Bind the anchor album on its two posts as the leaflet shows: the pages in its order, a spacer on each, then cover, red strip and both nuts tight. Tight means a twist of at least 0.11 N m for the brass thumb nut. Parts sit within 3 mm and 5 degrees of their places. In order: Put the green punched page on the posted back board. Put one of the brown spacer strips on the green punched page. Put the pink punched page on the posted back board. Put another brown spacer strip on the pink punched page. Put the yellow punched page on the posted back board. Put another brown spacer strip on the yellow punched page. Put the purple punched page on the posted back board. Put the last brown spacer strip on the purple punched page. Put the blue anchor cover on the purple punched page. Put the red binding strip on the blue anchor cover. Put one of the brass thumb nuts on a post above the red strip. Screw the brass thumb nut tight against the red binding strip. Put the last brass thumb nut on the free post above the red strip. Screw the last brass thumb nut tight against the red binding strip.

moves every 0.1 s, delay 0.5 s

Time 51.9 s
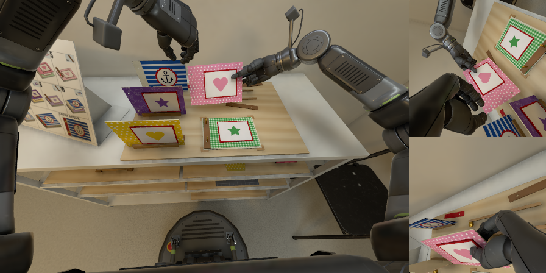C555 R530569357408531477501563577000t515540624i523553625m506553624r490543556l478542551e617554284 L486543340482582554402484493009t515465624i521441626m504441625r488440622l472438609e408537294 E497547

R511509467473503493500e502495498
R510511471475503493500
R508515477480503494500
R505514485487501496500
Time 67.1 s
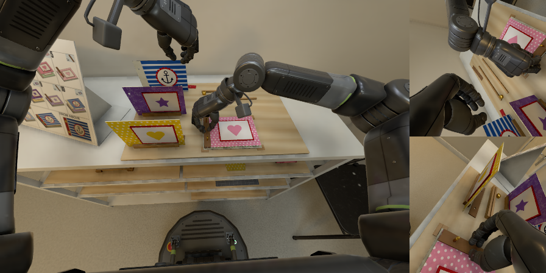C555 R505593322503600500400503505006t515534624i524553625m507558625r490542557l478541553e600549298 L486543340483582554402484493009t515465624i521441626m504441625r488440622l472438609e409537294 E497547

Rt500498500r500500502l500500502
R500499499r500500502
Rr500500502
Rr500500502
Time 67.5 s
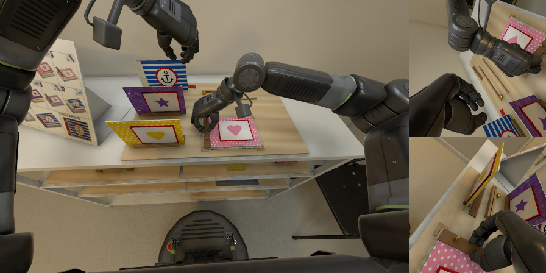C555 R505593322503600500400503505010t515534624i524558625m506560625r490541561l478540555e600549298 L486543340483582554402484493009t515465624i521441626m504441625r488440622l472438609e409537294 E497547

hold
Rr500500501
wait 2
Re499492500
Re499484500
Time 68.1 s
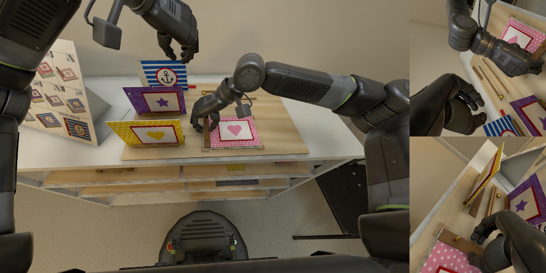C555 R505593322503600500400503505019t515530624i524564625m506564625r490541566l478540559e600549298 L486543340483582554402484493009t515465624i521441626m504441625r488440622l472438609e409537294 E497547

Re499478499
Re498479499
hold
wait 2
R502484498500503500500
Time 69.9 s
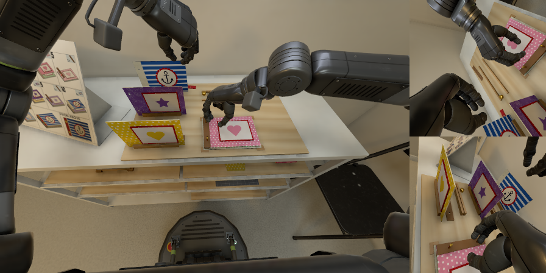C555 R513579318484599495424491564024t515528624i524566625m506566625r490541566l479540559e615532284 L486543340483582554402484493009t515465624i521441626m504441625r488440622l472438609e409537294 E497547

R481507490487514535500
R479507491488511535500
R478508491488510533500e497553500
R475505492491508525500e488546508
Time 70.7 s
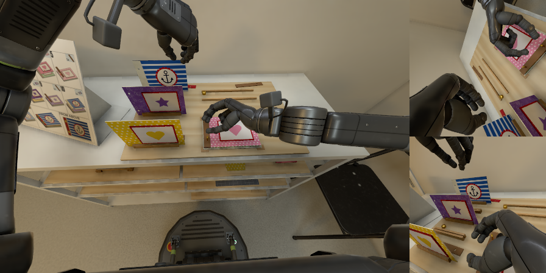C555 R505578311419558494487493599026t515526624i524567625m506568625r490541566l479540559e624551276 L486543340483582554402484493009t515465624i521441626m504441625r488440622l472438609e409537294 E497547

hold
hold
hold
hold
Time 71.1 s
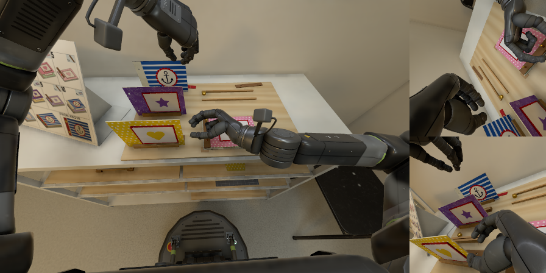C555 R495579309406535496496500600026t515526624i524567625m506568625r490541566l479540559e619567280 L486543340482582554402484493009t515465624i521441626m504441625r488440622l472438609e409537294 E497547

R500500500
hold
hold
hold
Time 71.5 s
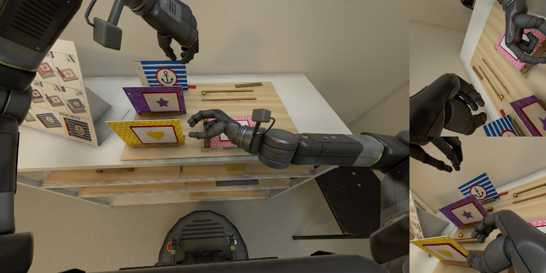C555 R495579309406534496496500600026t515526624i524567625m506568625r490541566l479540559e618567280 L486543340483582554402484493009t515465624i521441626m504441625r488440622l472438609e409537294 E497547

R489499496
R479498493
R473498494
R473498496e472507523
R474499498e472506521
R477499498e475505517
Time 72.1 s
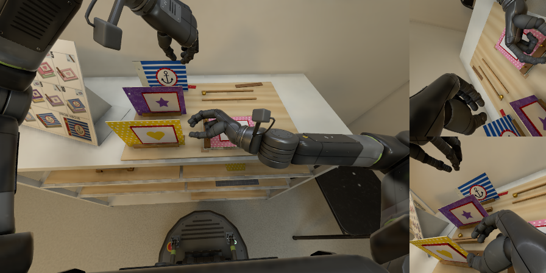C555 R495579309406535496496500600026t515526624i524567625m506568625r490541566l479540559e618567280 L486543340483582554402484493009t515465624i521441626m504441625r488440622l472438609e409537294 E497547

R486499499
hold
hold
Rt500502500i500497500m500497500
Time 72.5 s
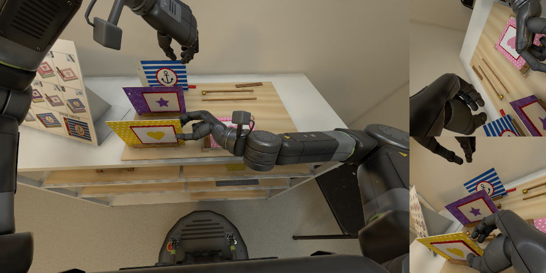C555 R484579307406534496496500600026t515526624i524567625m506568625r490541566l479540559e609571288 L486543340482582554402484493009t515465624i521441626m504441625r488440622l472438609e409537294 E497547

Rt500504500i500495500m500495500
Rt500504500i500495500m500495500
Rt500504500i500495500m500494500
Rt500503500i500495500m500494500
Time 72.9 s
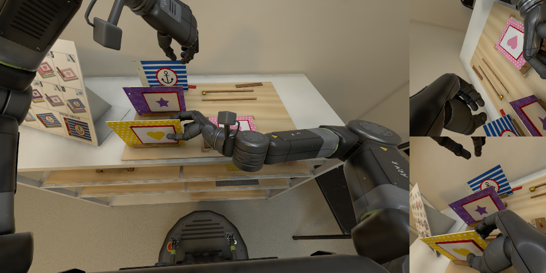C555 R479579307406535496496500600026t515526624i524567625m506568625r490541566l479540559e602572293 L486543340483582554402484493009t515465624i521441626m504441625r488440622l472438609e409537294 E497547

Rt500503500i500495500m500494500
Rt499504500i500495500m500494500
Ri500495500m500494500
Rt500504500i500494500m500494500
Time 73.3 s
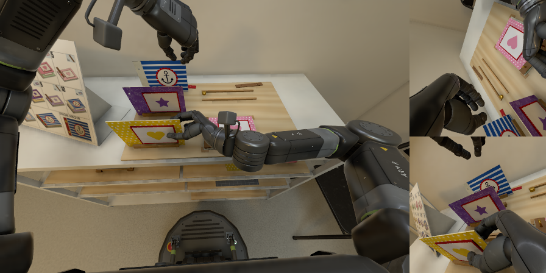C555 R479579307406534496496500600018t515530624i524563625m506563626r490541566l479540559e602572293 L486543340483582554402484493009t515465624i521441626m504441625r488440622l472438609e409537294 E497547

Rt500504500i500494499
Rt500502500i500496500m500499499
Rt501513495i498494497m499492495r500500499l500500499
Rt503527487i496488494m498486491r500500497l500500498
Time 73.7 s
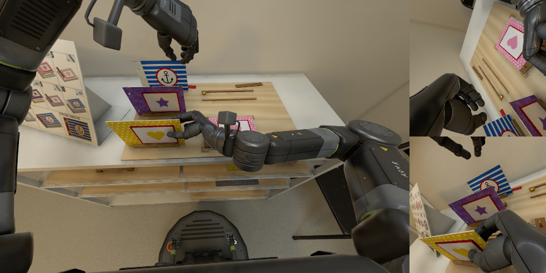C555 R479579307406534496496500600007t515534624i524557626m506556626r490541566l479540559e602572293 L486543340483582554402484493009t515465624i521441626m504441625r488440622l472438609e409537294 E497547

Rt505537480i495483490m498481488l501500497
Rt505535481i496483491r500500497
Rm495481489r500500497l501501498
Rl501500498
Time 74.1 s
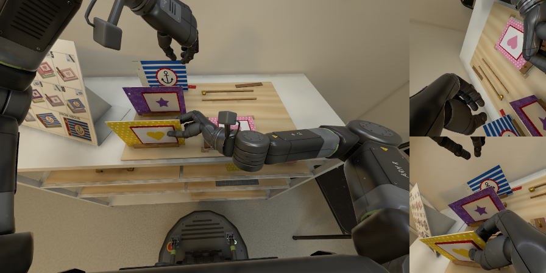C555 R479579307406534496496500600002t515535625i524552626m507553626r490541566l479540559e602572293 L486543340483582554402484493009t515465624i521441626m504441625r488440622l472438609e409537294 E497547

Rm498481489r500500497l500500498
R501499498
Rr500501497l500500498
hold
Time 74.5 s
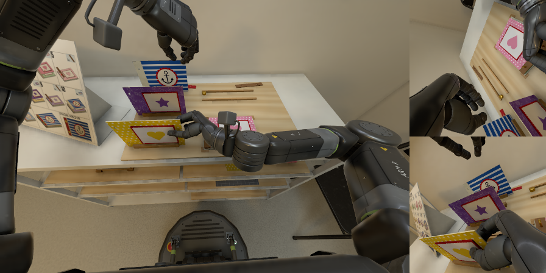C555 R479579307406534496496500600000t514538623i523551625m507552625r490540563l479540556e602572293 L486543340483582554402484493009t515465624i521441626m504441625r488440622l472438609e409537294 E497547

Rr500501497l500501498
hold
hold
R500487499r499501499l500501499
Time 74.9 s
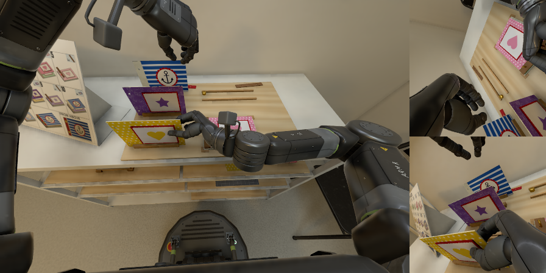C555 R480579307406534496496500600000t514538623i522551625m506552625r490540560l479540554e602572293 L486543340483582554402484493009t515465624i521441626m504441625r488440622l472438609e409537294 E497547

R503475499499500500500
R518470500495500500500
R536477502490500499500e539463479
R552487503486500499500e554462460
R559495504484500499500e557466446
R558499504484499499500e549470441
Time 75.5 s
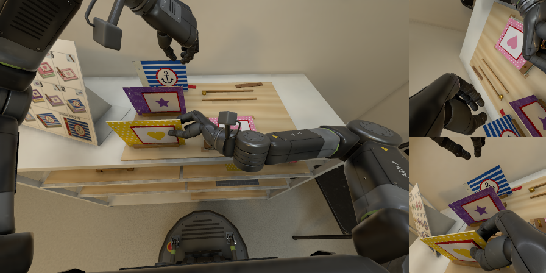C555 R480577307406535496496500600000t514538623i522552625m506552625r490542557l478541552e602571293 L486543340483582554402484493009t515465624i521441626m504441625r488440622l472438609e409537294 E497547

R553499505485499499500e539473444
R549499506485500499500e527482451
R547500506484501499500e522491455
R544500506482501499500
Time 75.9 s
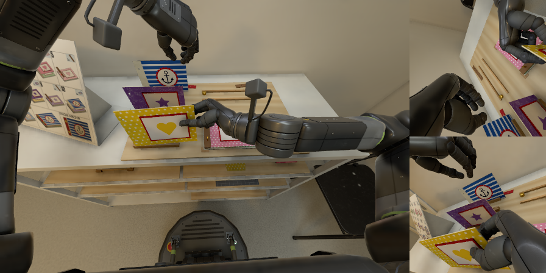C555 R492568307407535492496512599000t514538623i522552625m506552625r490542556l478542551e616558285 L486543340483582554402484493009t515465624i521441626m504441625r488440622l472438609e409537294 E497547

R536502507479501497500
R527504510475502495500
R518505513473502494500
R512506514472503494500
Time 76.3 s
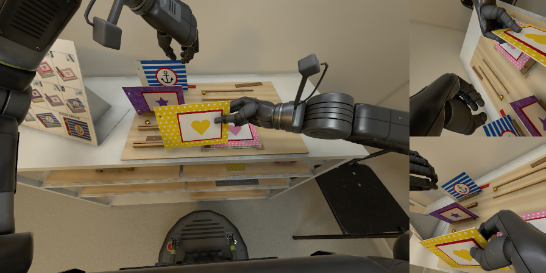C555 R515568309407533485497534594000t514538623i522552625m506552625r490542556l478542551e632548263 L486543340482582554402484493009t515465624i521441626m504441625r488440622l472438609e409537294 E497547

R509506514472503493500
R509506514473504493500
R509506514473504493500
R509507514472504493500e484492528
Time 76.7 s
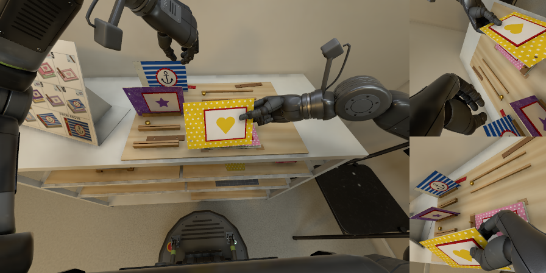C555 R530569313407531478501559581000t514538623i522552625m506552625r490542556l478542551e635547254 L486543341482582554402484493009t515465624i521441626m504441625r488440622l472438609e408537294 E497547

R509508514473503493500
R509508514474503493500
R507512511478503494500
R505515508484502496500
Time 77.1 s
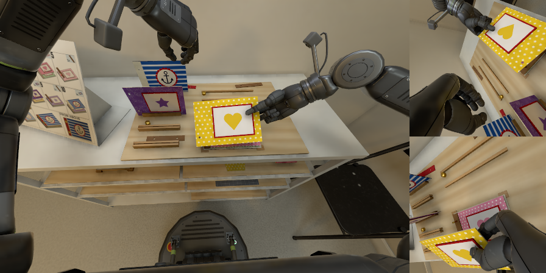C555 R536571319409529471510585552000t514538623i522552625m506552625r490542556l478542551e632545263 L486543340482582554402484493009t515465624i521441626m504441625r488440622l472438609e408537294 E497547

R502510503492501498500
R500503500
hold
R499499499
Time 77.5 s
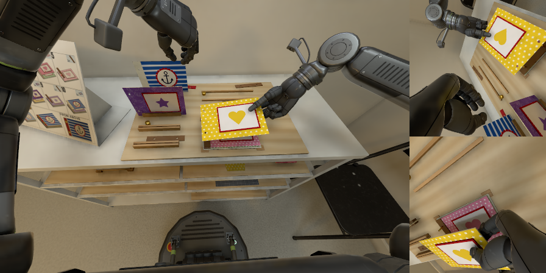C555 R540574325410525465521597515000t514538623i522552625m506552625r490542556l478542551e625543274 L486543340482582554402484493009t515465624i521441626m504441625r488440622l472438609e408537294 E497547

hold
hold
Rt504534482i497483492m498481488r500501499
R498499499
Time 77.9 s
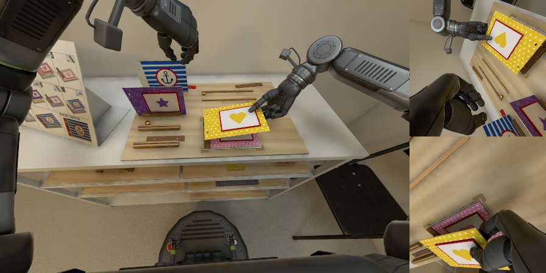C555 R541578327410523463524597500000t514538623i522552625m506552625r490542556l478542551e622544278 L486543340482582554402484493009t515465624i521441626m504441625r488440622l472438609e408537294 E497547

hold
hold
hold
R498499499501500499500
R497499499503500497500
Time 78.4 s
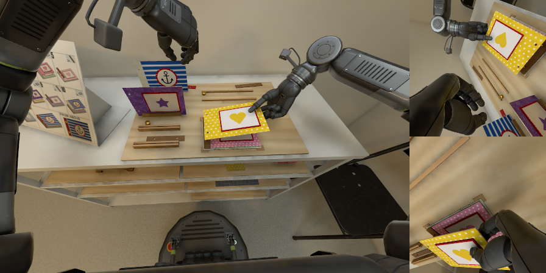C555 R541579327410523463524597500000t514538623i522552625m506552625r490542556l478542551e622544278 L486543340482582554402484493009t515465624i521441626m504441625r488440622l472438609e408537294 E497547

R497500498
R498501499
R499502499
R500502499
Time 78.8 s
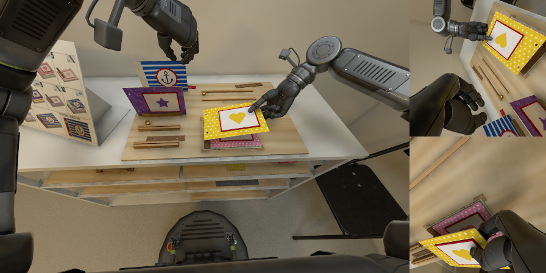C555 R541579327410523463525597500000t514538623i523552625m507552625r490543556l478542551e622544279 L486543340482582554402484493009t515465624i521441626m504441625r488440622l472438609e408537294 E497547

R500502499
R500502499
hold
hold
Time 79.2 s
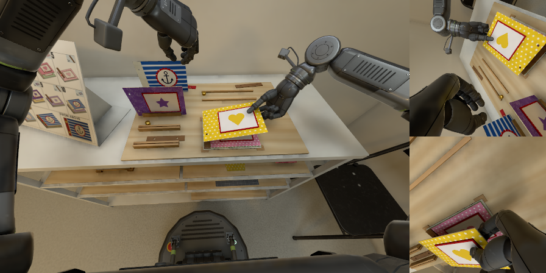C555 R541580327410526464527596503000t514538623i523552625m507552625r490543556l478542551e622544279 L486543340482582554402484493009t515465624i521441626m504441625r488440622l472438609e409537294 E497547

hold
R499495499501499500500
R499493498
R499495499
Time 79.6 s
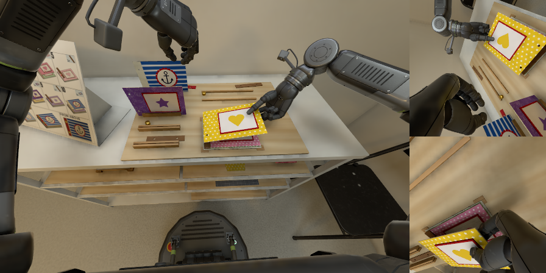C555 R541581327410526464527596503000t514538623i523552625m507552625r490543556l478542551e622544279 L486543340482582554402484493009t515465624i521441626m504441625r488440622l472438609e408537294 E497547

R499500499i497484492m498480487
R499502499
R499503499i498483492m498480488
Ri501479489m499482489
hold
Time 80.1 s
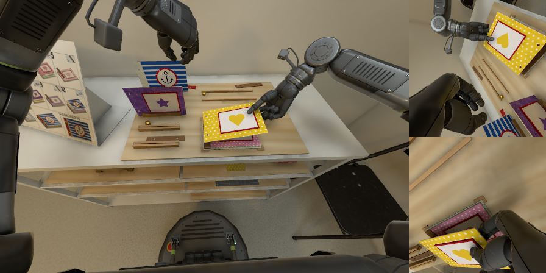C555 R541580327411526463527596504000t514538623i523552625m507552625r490543556l478542551e622544279 L486543340482582554402484493009t515465624i521441626m504441625r488440622l472438609e408537294 E497547

Ri499481490
Rt503534482i497484492
Ri497485493
hold
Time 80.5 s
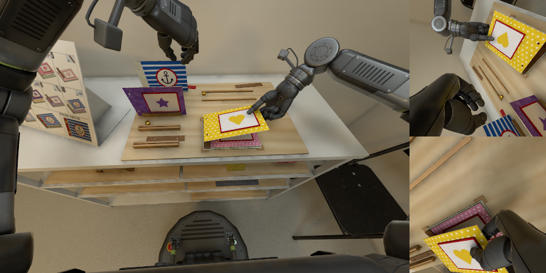C555 R541581327411526463527596504000t514538623i517552625m505551625r490543556l478542551e622544279 L486543340482582554402484493009t515465624i521441626m504441625r488440622l472438609e408537294 E497547

Ri496487495m498481488
R499497498500499500500i495490495m498480487
R499494498500498499500
R499495498500498499500
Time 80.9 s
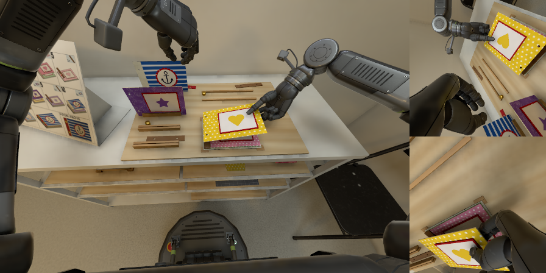C555 R541581327411526463527596504000t515538623i523552625m506551625r490543556l478542551e622545279 L486543340482582554402484493009t515465624i521441626m504441625r488440622l472438609e409537294 E497547

R500499499i495487494
R500502499500499500500
R500503499
R499502499i496484492
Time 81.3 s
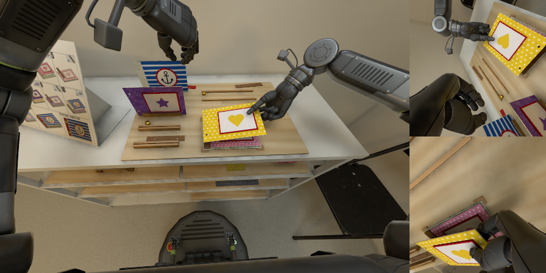C555 R541581327411526463527596504000t515538623i526551625m507552626r490543556l478542551e622545279 L486543340482582554402484493009t515465624i521441626m504441625r488440622l472438609e408537294 E497547

hold
hold
Ri496486493
hold
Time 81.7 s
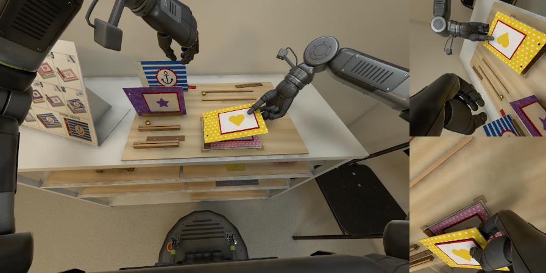C555 R541580327412527461528596504000t515538623i523552625m506551625r490543556l478542551e621544279 L486543340482582554402484493009t515465624i521441626m504441625r488440622l472438609e409537294 E497547

hold
R499501499
R499504499500501501500
R499506499
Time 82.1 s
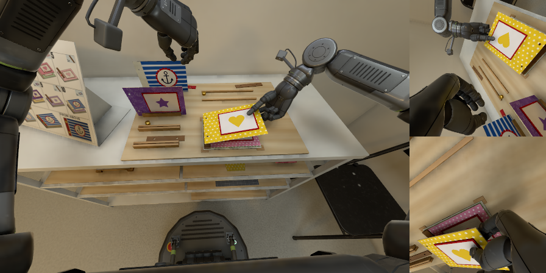C555 R541581327412527461528596504000t515538623i524552625m506551625r490543556l478542551e621545279 L486543340482582554402484493009t515465624i521441626m504441625r488440622l472438609e408537294 E497547

R499505498
hold
R499500499
hold
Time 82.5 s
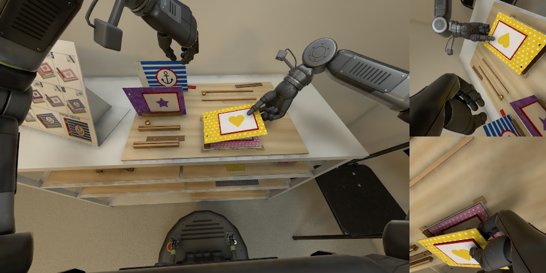C555 R541581327412527461528596504000t515538623i525551625m507551626r490543556l478542551e621545279 L486543340482582554402484493009t515465624i521441626m504441625r488440622l472438609e408537294 E497547

hold
R499499499
R499500499500500498500
R498502499500500496500e496495505
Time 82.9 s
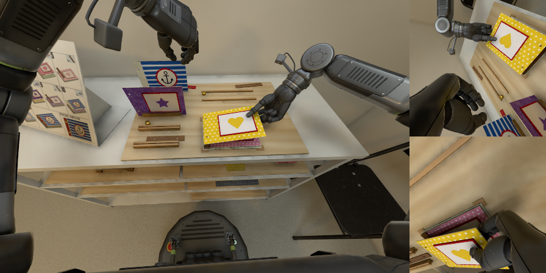C555 R541584327412526461527596504000t515538623i525551625m507551626r490543556l478542551e622546279 L486543340482582554402484493009t515465624i521441626m504441625r488440622l472438609e408537294 E497547

R498502499500500495500e495494506
hold
R499499499500500499500t502518493i497493497m499489494
R499499498t500501500i500499500m500499500
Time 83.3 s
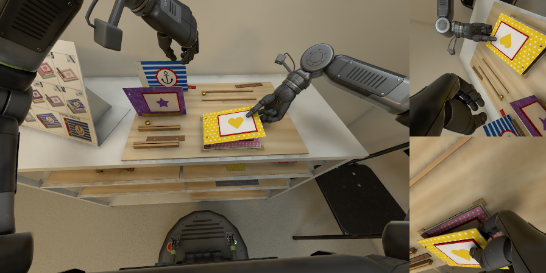C555 R541584327412526461527596504000t515538623i525551625m507551626r490543556l478542551e622546279 L486543340482582554402484493009t515465624i521441626m504441625r488440622l472438609e408537294 E497547

Rt500499500i500501500m500501500
Rt499499500i500502500m499502500
Rt499499499i500502499m500502499
Rt500498499i500503499m500502499
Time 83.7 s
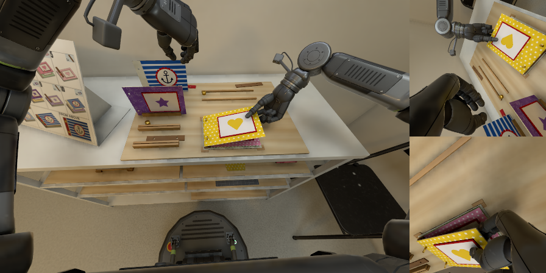C555 R541585326413531461532595504000t515538623i525551625m507551626r490543556l478542551e621544280 L486543340482582554402484493009t515465624i521441626m504441625r488440622l472438609e409537294 E497547

Rt500495500i500507500m500508499r500499504l501498502
Rt500496501i499506501m499507500r500499503l501497503
Rt500499501m499505500r500498507l500499504
Rr500499504l500499503
